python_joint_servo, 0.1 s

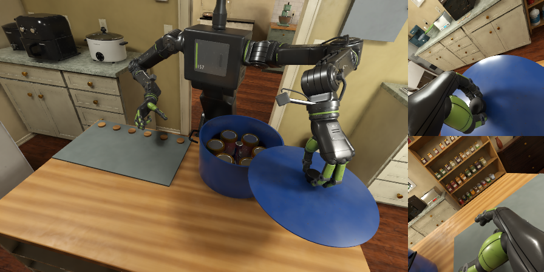R joints -8 58 -33 136 -24 -32 147, 396 -129 117, 43 85 -31, 89 -46 -1, 92, tips 15 -6 124, 23 100 125, 6 101 125, -10 40 66, -21 39 60. L joints 121 60 -122 84 72 -69 64, 571 460 240, 0 1 -100, -80 -61 0, 27, tips 15 -24 124, 24 -65 125, 6 -67 126, -10 -43 56, -22 -42 51. Torso joints 465. Base. Camera 986 326 596, -75 -28 -60, -39 92 5
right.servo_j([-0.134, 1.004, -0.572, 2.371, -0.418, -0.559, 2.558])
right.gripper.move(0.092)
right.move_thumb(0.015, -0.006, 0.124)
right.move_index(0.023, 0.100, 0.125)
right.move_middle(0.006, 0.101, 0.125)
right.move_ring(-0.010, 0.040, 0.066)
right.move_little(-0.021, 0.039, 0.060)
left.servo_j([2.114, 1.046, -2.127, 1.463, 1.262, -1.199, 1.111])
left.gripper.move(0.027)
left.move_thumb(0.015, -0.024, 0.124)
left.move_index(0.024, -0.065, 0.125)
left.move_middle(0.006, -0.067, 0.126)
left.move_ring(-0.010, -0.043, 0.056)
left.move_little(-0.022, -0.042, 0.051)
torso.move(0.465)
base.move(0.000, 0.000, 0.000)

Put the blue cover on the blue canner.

right.servo_j([-0.134, 1.003, -0.573, 2.369, -0.418, -0.558, 2.559])
right.move_little(-0.021, 0.039, 0.059)
left.servo_j([2.178, 1.083, -2.145, 1.697, 1.222, -1.299, 1.280])
left.gripper.move(0.012)
left.move_thumb(0.017, -0.053, 0.115)
left.move_index(0.022, -0.053, 0.121)
left.move_middle(0.006, -0.053, 0.120)
left.move_little(-0.021, -0.041, 0.051)
